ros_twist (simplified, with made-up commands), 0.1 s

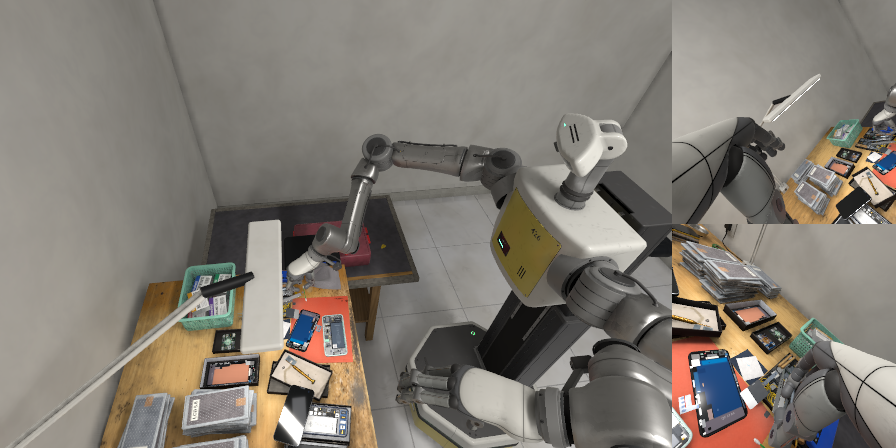R 725 -144 106, 1 1 -100, 98 21 1, 5, tips 17 35 122, 18 66 124, 7 47 80, -11 44 71. L 514 401 545, 33 -18 -93, -82 43 -38, 104, tips 9 10 133, 25 -112 135, 6 -113 135, -11 -113 131. Camera 701 577 1124, -9 -71 -70, -99 13 0

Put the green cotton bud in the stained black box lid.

right_twist: {linear: {x: -0.018, y: -0.178, z: -0.098}, angular: {x: -0.03, y: 0.03, z: -0.23}}
right_gripper: {position: 0.005}
right_thumb: {thumb_x: 0.000, thumb_y: 0.000, thumb_z: 0.000}
right_index: {index_x: 0.000, index_y: 0.000, index_z: 0.000}
right_middle: {middle_x: 0.000, middle_y: 0.000, middle_z: 0.000}
right_ring: {ring_x: 0.000, ring_y: 0.000, ring_z: 0.000}
left_twist: {linear: {x: 0.000, y: 0.000, z: 0.000}, angular: {x: 0.00, y: 0.00, z: 0.00}}
left_gripper: {position: 0.104}
left_thumb: {thumb_x: 0.000, thumb_y: 0.000, thumb_z: 0.000}
left_index: {index_x: 0.000, index_y: 0.000, index_z: 0.000}
left_middle: {middle_x: 0.000, middle_y: 0.000, middle_z: 0.000}
left_ring: {ring_x: 0.000, ring_y: 0.000, ring_z: 0.000}
